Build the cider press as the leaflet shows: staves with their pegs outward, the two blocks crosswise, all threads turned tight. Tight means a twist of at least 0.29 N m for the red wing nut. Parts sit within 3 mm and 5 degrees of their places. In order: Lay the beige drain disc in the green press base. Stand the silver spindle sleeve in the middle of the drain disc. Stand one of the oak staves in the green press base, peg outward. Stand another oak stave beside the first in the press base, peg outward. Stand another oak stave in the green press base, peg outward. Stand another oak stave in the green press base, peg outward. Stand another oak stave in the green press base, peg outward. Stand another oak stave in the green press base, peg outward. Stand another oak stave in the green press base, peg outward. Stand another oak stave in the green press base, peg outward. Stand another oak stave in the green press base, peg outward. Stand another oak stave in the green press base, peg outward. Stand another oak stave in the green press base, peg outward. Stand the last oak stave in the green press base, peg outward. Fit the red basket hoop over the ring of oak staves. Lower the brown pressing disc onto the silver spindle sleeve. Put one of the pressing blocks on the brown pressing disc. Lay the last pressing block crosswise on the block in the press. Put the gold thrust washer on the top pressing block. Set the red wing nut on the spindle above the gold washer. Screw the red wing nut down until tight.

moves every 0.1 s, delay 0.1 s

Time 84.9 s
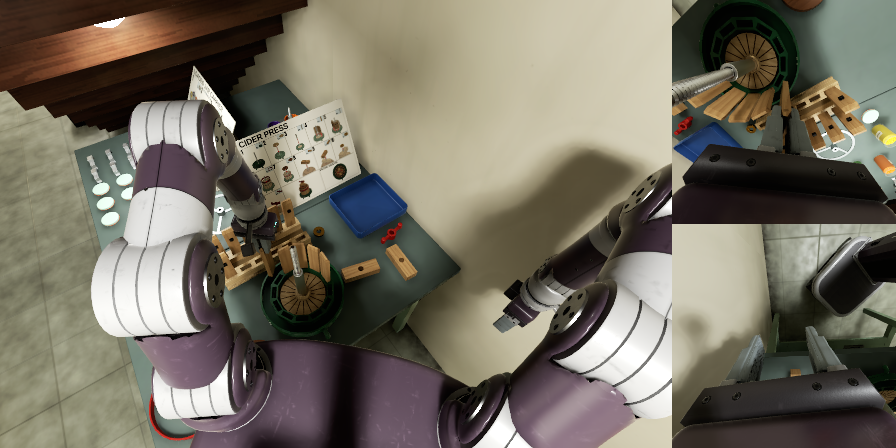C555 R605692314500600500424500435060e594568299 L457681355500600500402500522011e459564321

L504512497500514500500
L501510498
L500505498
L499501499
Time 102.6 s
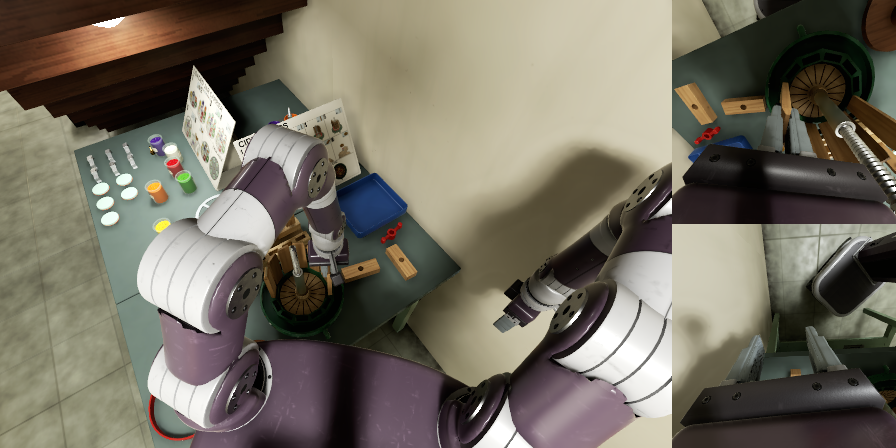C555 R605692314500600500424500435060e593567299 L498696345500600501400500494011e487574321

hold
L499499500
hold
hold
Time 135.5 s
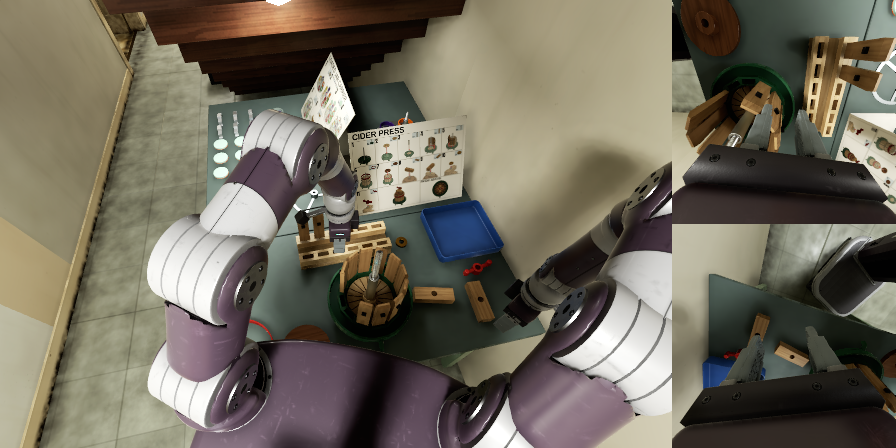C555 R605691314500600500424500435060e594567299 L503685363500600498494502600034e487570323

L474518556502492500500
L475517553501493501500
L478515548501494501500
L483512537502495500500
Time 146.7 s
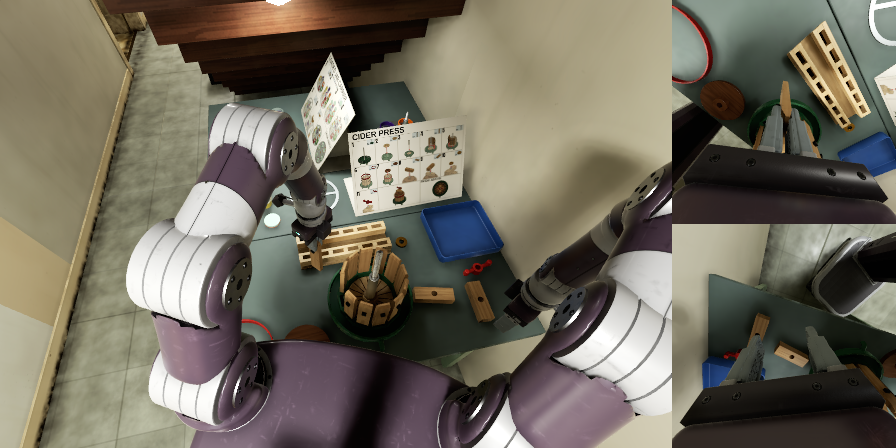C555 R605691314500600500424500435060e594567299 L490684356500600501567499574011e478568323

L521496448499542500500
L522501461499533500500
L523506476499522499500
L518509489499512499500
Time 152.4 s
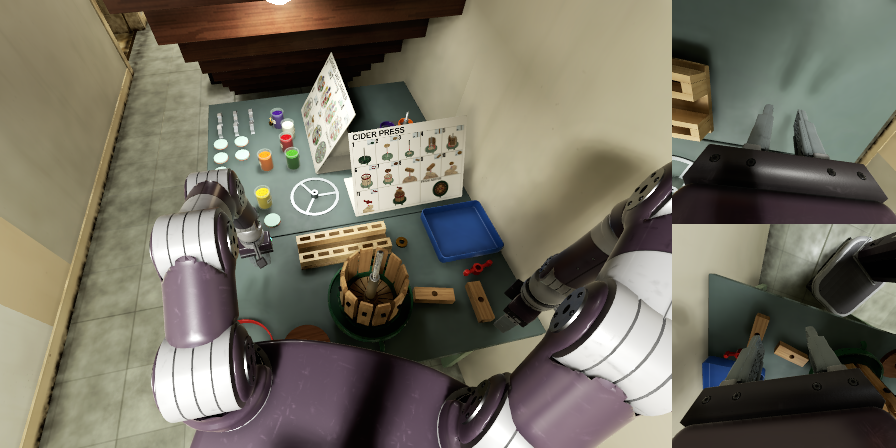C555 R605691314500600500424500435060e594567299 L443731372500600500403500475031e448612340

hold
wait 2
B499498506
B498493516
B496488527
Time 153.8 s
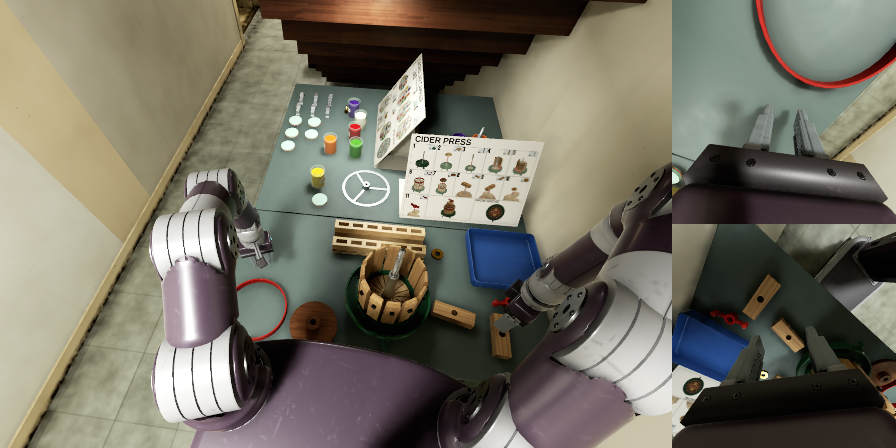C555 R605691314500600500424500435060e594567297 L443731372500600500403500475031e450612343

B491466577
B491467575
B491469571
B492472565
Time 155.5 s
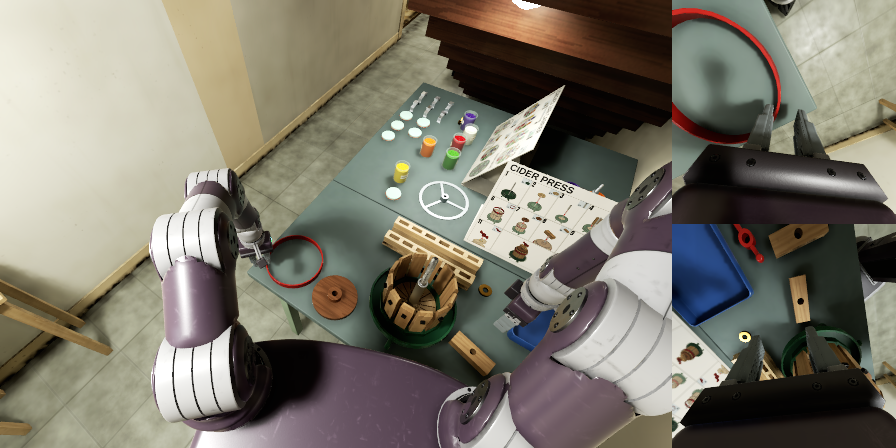C555 R605691314500600500424500435060e594567299 L443731372500600500403500475031e448612340

R498492518500477500500 L506509499500501500500
R497489526500467500500 L505514499
R496488530500462500500 L503516499
R496488529500464501500 L501515499
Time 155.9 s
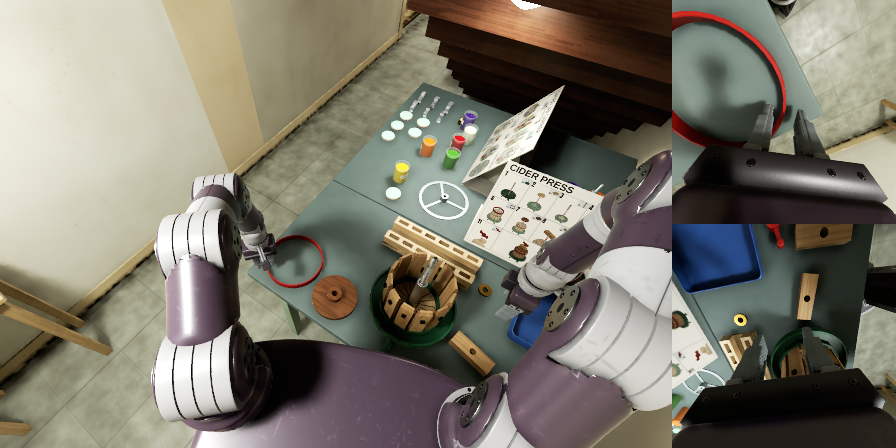C555 R604688322500600500451500413051e590566301 L445736372500600500403500476031e450616341

R498491521501473501500 L500512498
R499494512501484500500 L500507499500500500469
R499497505501493500500
hold
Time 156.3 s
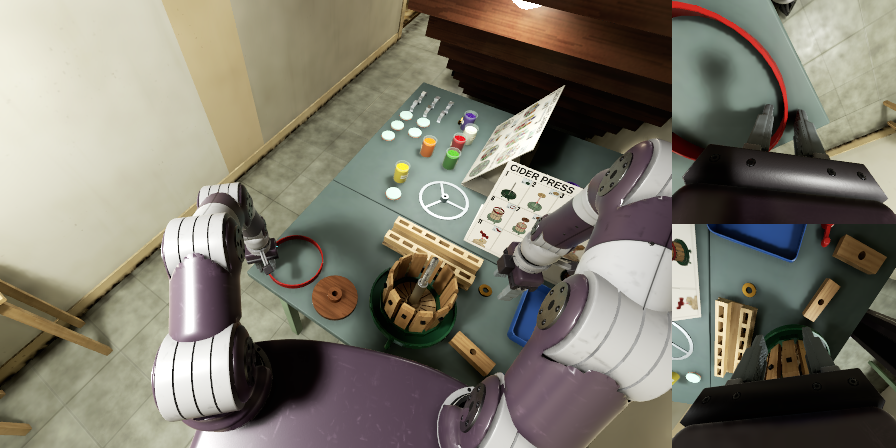C555 R603684331500600500491500400051e587565304 L446741372500600499403500476022e450622340

R500499499500500500500 L500499499
hold
hold
hold
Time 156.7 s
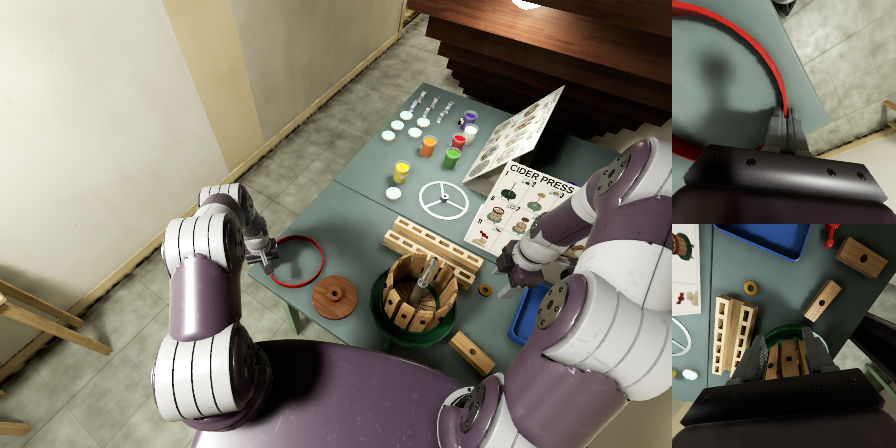C555 R603684332500600500492500400051e587565304 L446741372500600499403500476004e450622341

hold
L500498499
L500495499
L501489499
L505477498
L512466495
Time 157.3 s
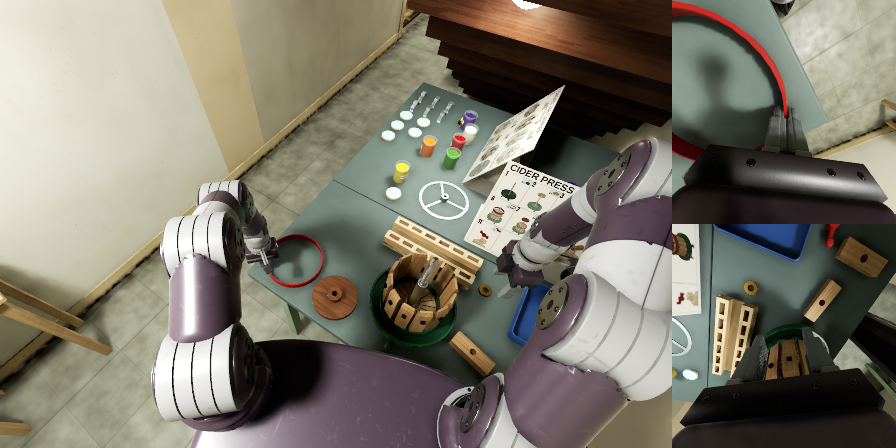C555 R603684332500600500492500400051e587565304 L446738371499600499403499476004e451620340

L522456491500501499500
L532451487500502499500
L537449485500502499500
L540449484499502499500
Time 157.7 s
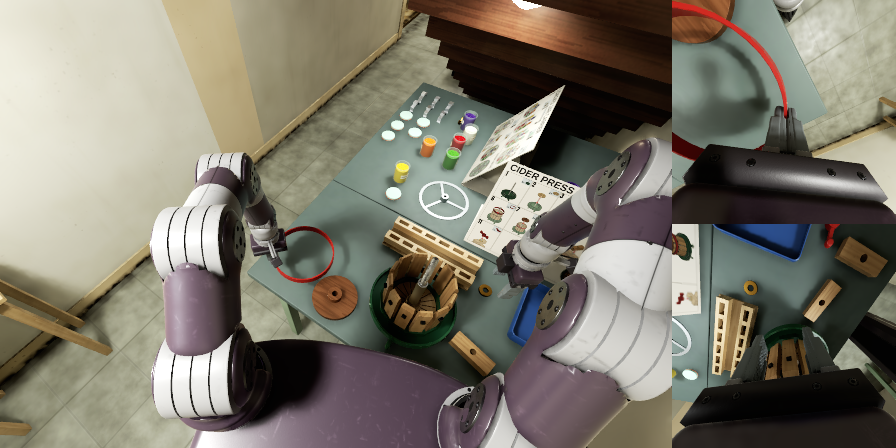C555 R603684332500600500492500400051e587565304 L457720367499600501403499478004e457601339

L540449484499503499500
L540449484499503498500
L540449483499503498500
L540449484499504499500
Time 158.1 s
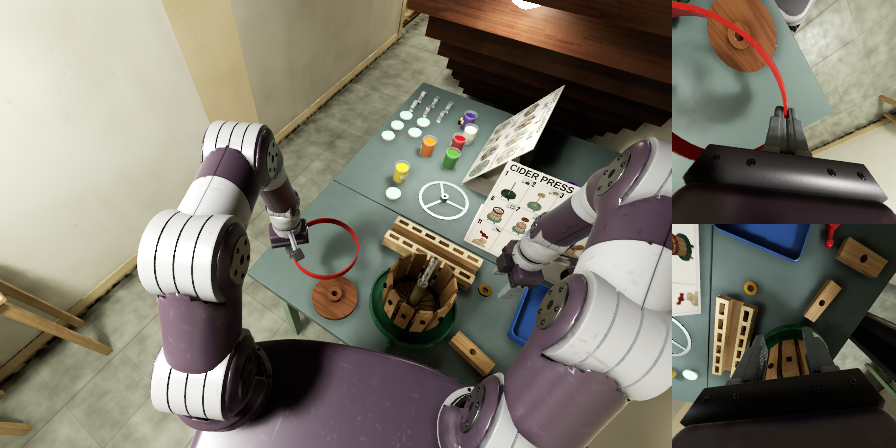C555 R603684332500600500492500400051e587565304 L474698361499600501402499482004e469580332

L541449484499504499500
L541449484499504499500
L540449484499504498500
L540449484499505498500
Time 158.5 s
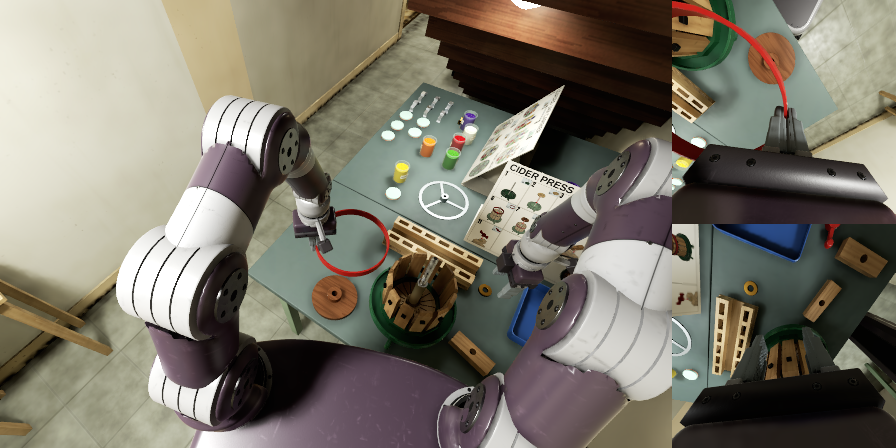C555 R603684332500600500492500400051e587565304 L492676354498600500401498488004e478563319

L542452484500505498500
L544456484500505498500
L549467481499506498500
L554480480499507498500
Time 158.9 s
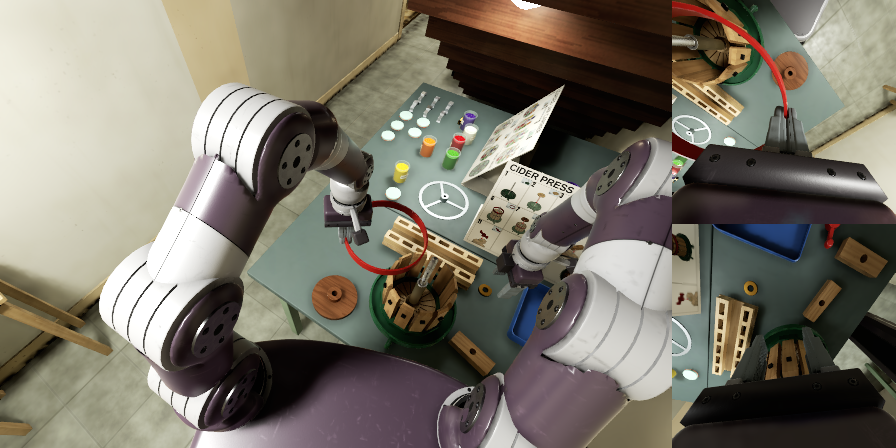C555 R603684332500600500492500400051e587565304 L511656347499600501400499496004e484551306

L553494480499507498500
L548505481500507498500
L534518486500505498500
L519529491
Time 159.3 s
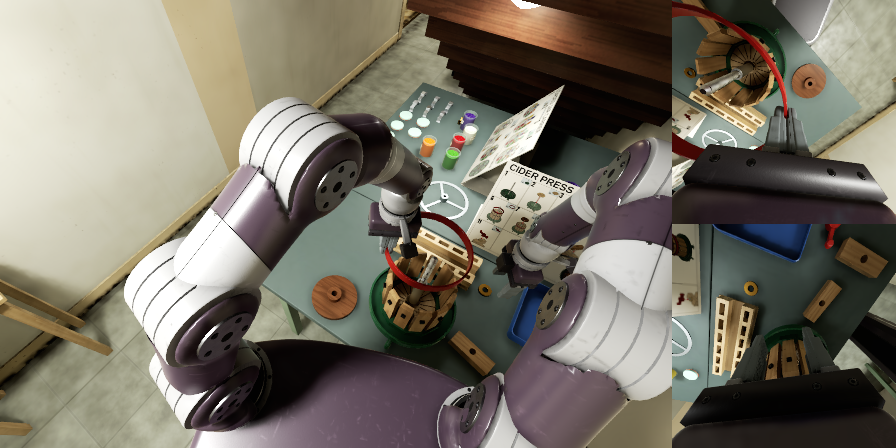C555 R602684332500600500492500400051e586565304 L532656339498600501400498506004e494553302

L508537495500501497500
L502541498500501497500
L499540499
L499536499
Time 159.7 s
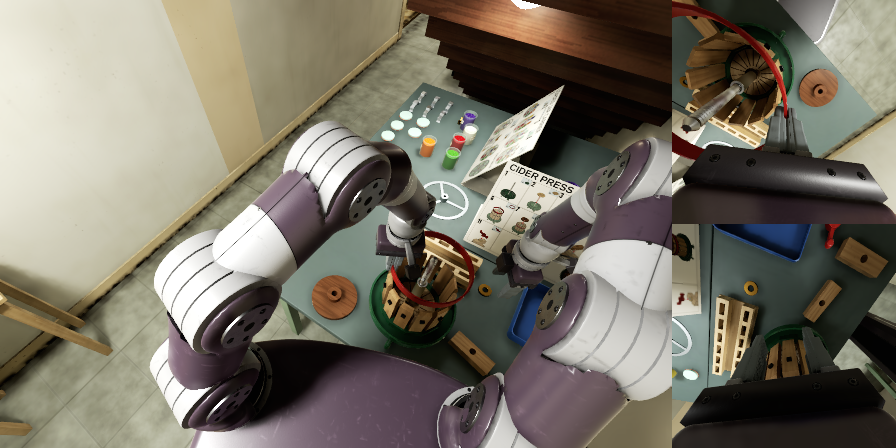C555 R602684332500600500492500400051e586565304 L536674337499600500400499508004e502562306

L500526499
L500514499
L499505499
L499500499
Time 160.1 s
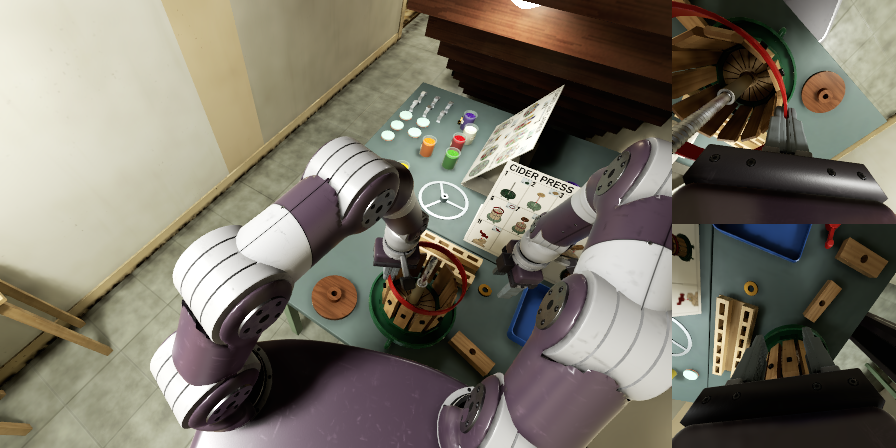C555 R602684332500600500492500400051e586565304 L535684337499600500400499508004e506570310

hold
hold
hold
L499498499500500498500
L499498499
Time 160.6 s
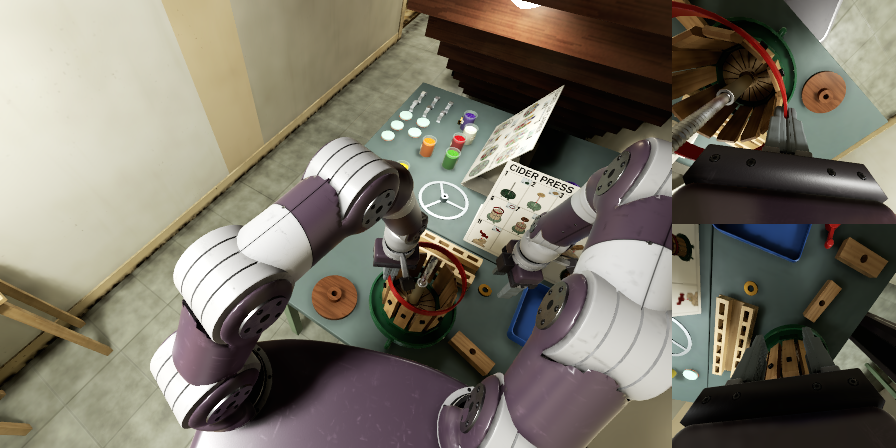C555 R602684332500600500492500400051e586565304 L536684337499600500400499508004e506571310

hold
hold
R492498501
R484498502 L499498500499500498500
R473499503
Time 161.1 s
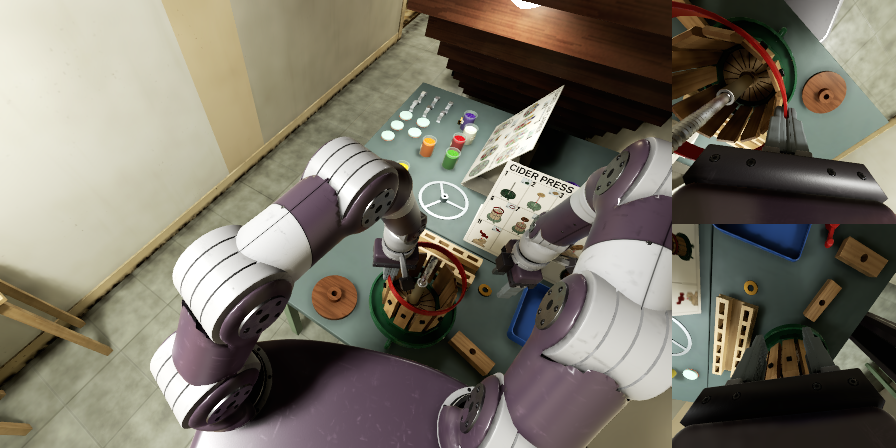C555 R601684332500600500492500400051e585565304 L535684337500600500400500508004e506570310

R465499504
R465498504
R470498503
R482499502
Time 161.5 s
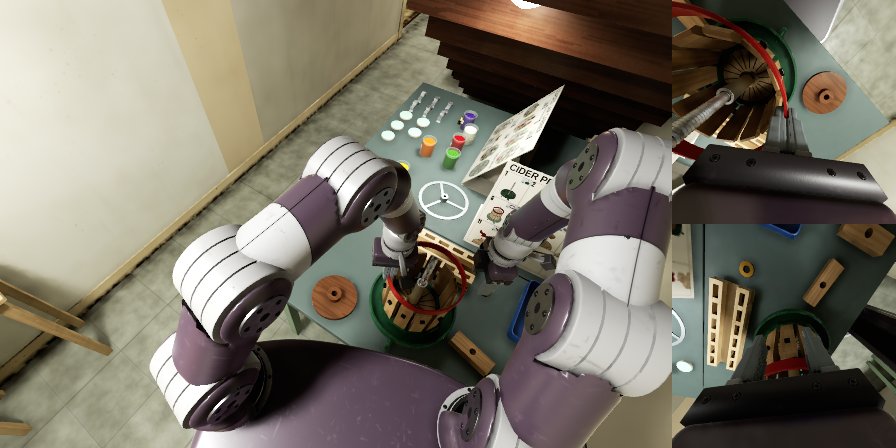C555 R588684334500600500492500400051e578563307 L535684338500600499400500508004e506571310

R491499500
R495499499 L502498499
R496499500 L503498499
R496499500 L503498499500500498500
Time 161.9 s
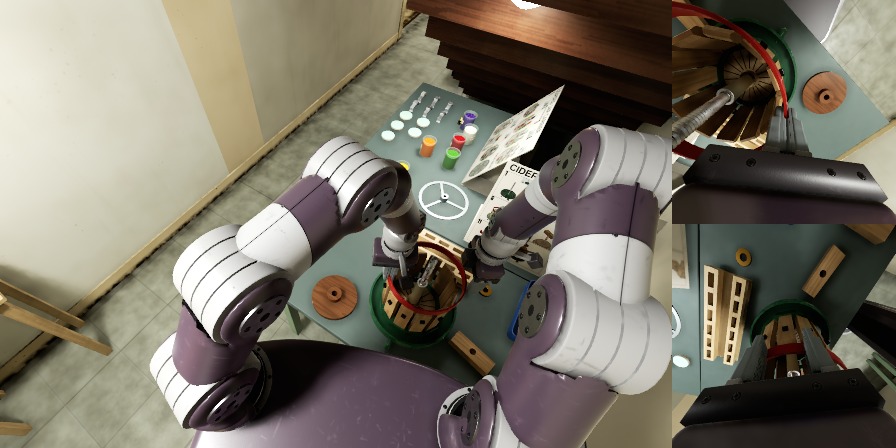C555 R583684335500600500492500400051e574563308 L535685338500600499400500508004e506571310

L503497499
hold
hold
L505497499500501498508
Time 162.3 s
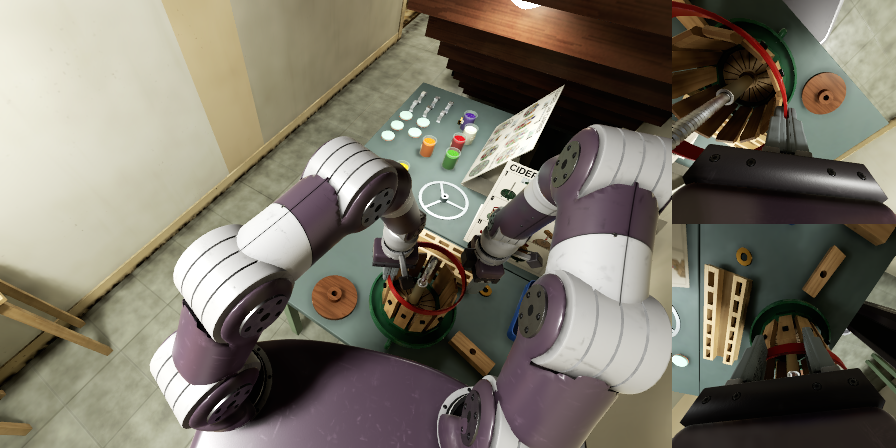C555 R583684335501600500493500400051e574563308 L535685337500600499400500508004e506571310

L506497499
L507497499
L508499499501500499508
R494499500 L510498500
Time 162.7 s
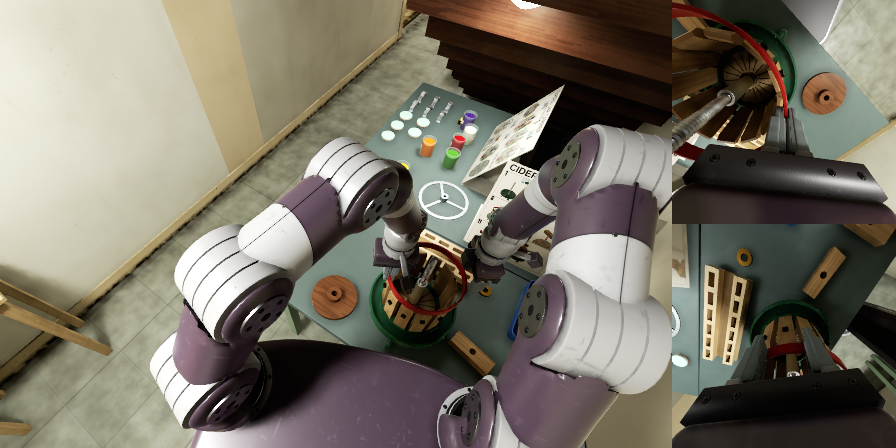C555 R584684335501600500494500400051e574563308 L536685337499600498400500508006e506571310

L510498500501500498508
R493500499 L510499499500500497508
R493502499 L510501499500501497508
R492506499 L510504500501501498508
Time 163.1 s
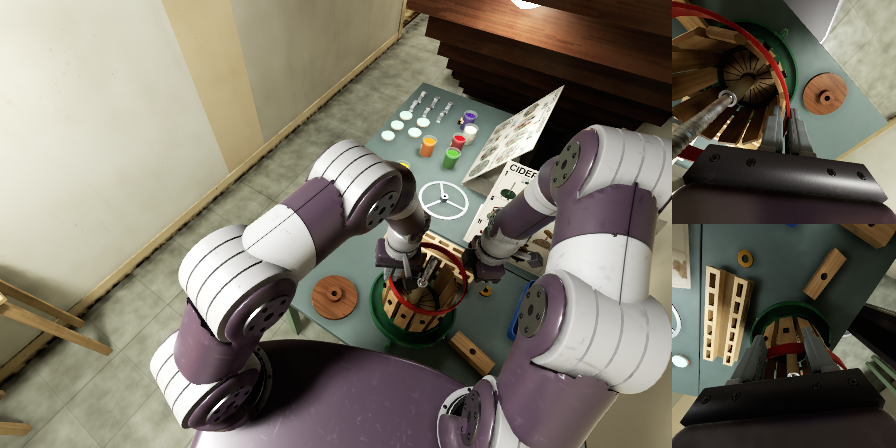C555 R584685335501600500494500400052e574563308 L537685337499600498400499507011e507572311

R492509499 L509507500501500498508
R492513499 L508510500501500497508
R493515500 L508513500501501497508
R493515500 L507513499501501497508
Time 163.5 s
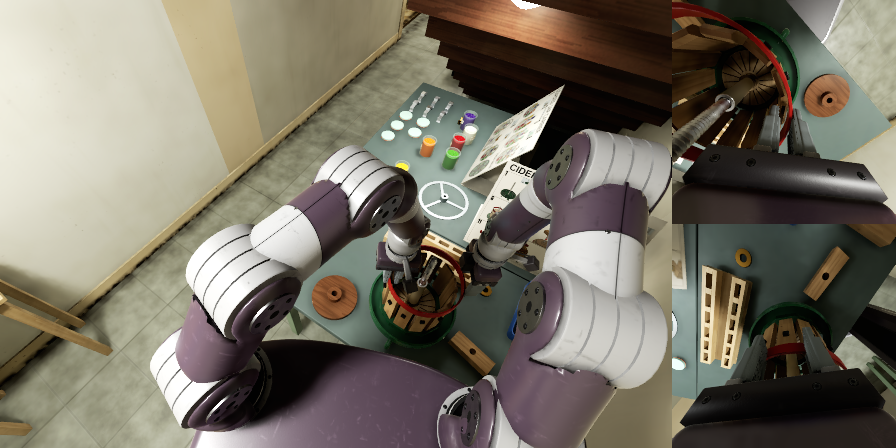C555 R584689335501600500494500400052e575567310 L537690337498600498400499507016e509575312

R493515499 L507513499501500498508
R493513499 L507511500501500498500
R494510499 L507509500501500498508
R494506499 L507505500
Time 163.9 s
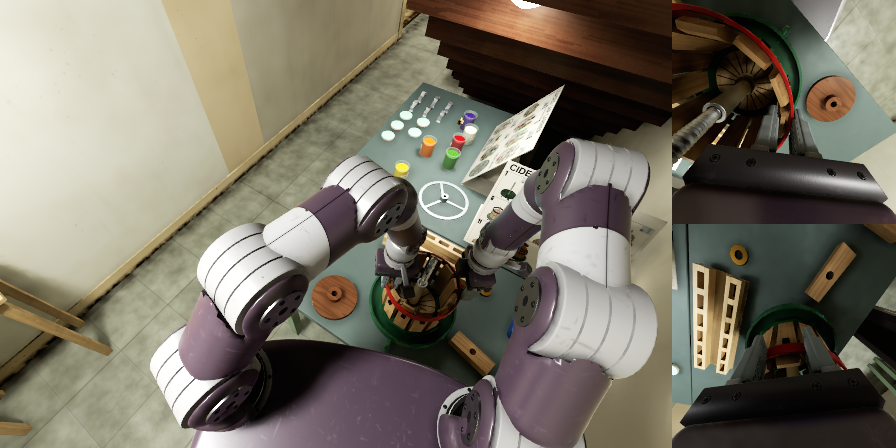C555 R584696335501600500494500400052e576573313 L538697337498600498400499508020e511581313

R494503499 L506502499501501497508
R494501499
L504498499500500498510
R496500499 L502498500500500499503
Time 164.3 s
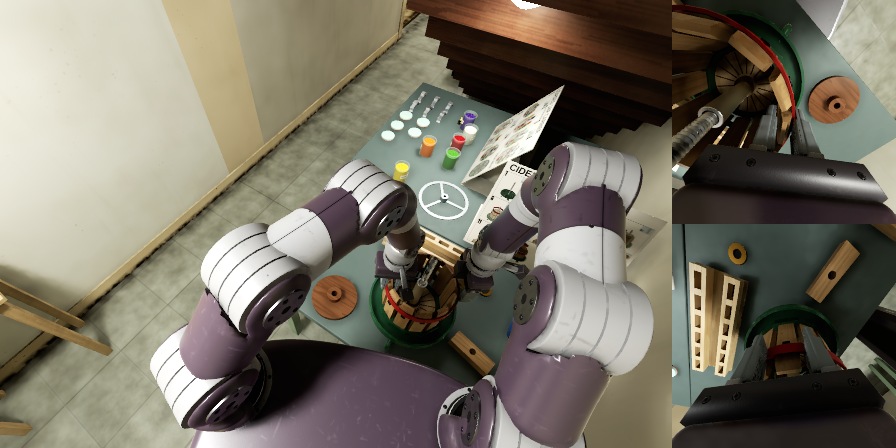C555 R584698335501600500494500400052e576574314 L538699337500600499400500508023e511582314

R501500499 L495499500
hold
hold
hold
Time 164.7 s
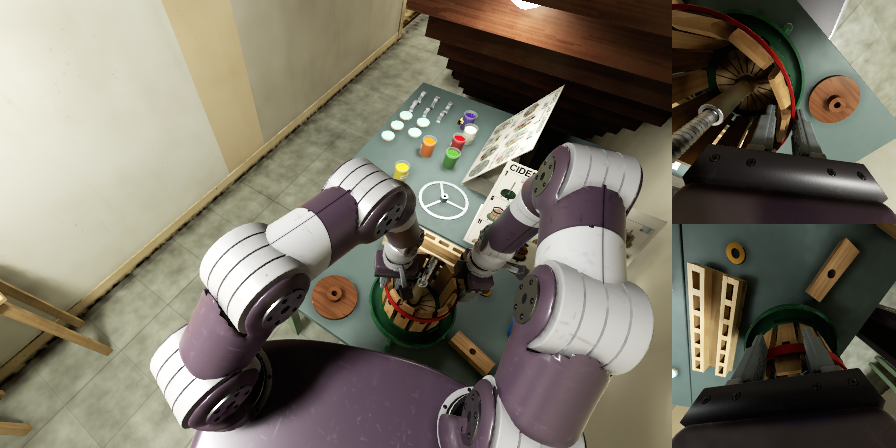C555 R584698335500600500493500400051e577575314 L538698338500600499400500508026e511582314

hold
hold
hold
R503495499 L498494499
R508492497500501500500 L498487499
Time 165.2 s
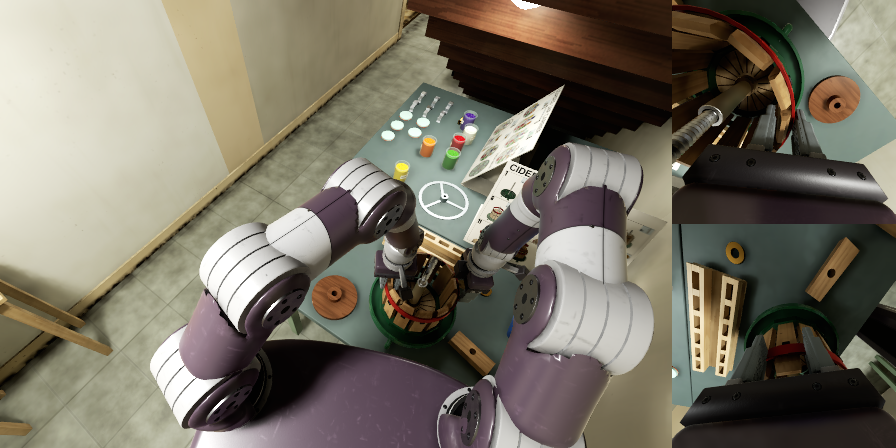C555 R584698335500600500492500400051e577575314 L538699338500600499400500508026e511582314

R512494490500506500500 L499477499
R515500483500511500514 L499467499
R514515471500519499500 L499459499
R511530461500527499500 L498457500500501500500
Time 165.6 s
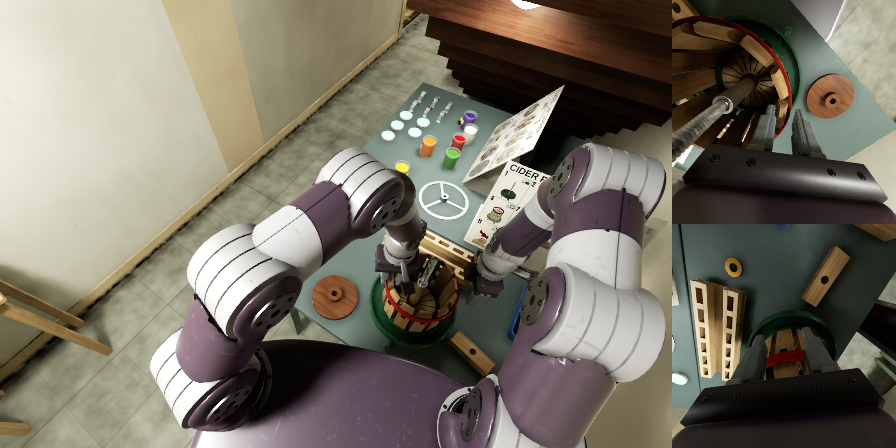C555 R589697331499600500483500401060e581573311 L538689337501600499400501508026e508574311

R509539457500532500500e529533501 L495465501503504497500e493486495
R507543456500533500500e532540500 L489478504506508494500e480480490
R505542464500528500500 L480499507513515490500e480487493
R502537473500521499500 L474516508518519488540
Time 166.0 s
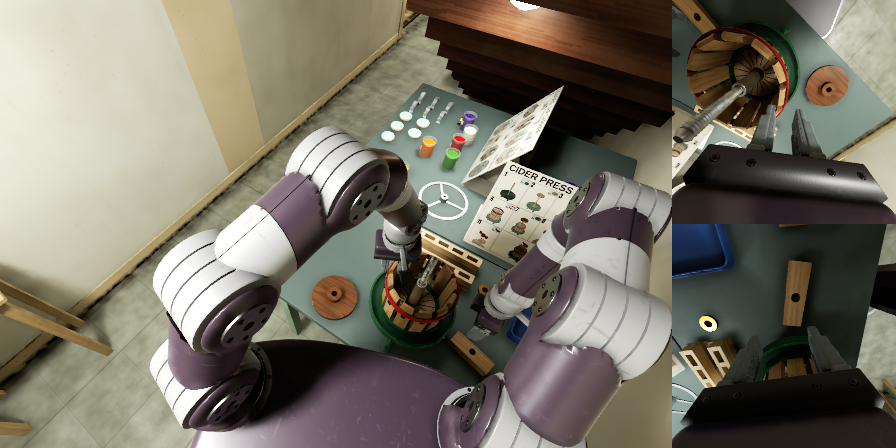C555 R594714314499600500442499419065e593587311 L536675339506600504401505515026e501563307

R500523485500512499500 L477517506515515491540
R499509495 L484512504510509496530
R499504498500501499500 L488509503508507499500
R499503498 L488509503507506499500
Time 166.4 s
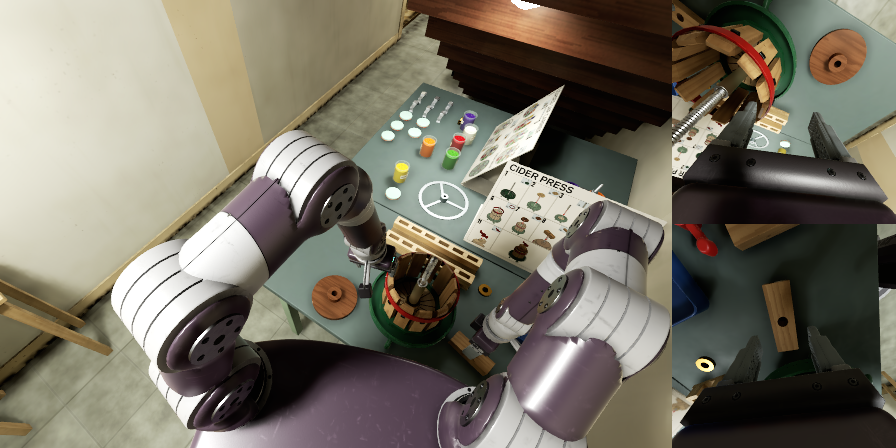C555 R595725306499600500427499432065e599598310 L528681342521595522408512538074e494565305

R499503499 L488510503506506499500
R499502499 L488510502506506498500
R499502500 L485510505507505499500
R500502500 L486511504507506499500
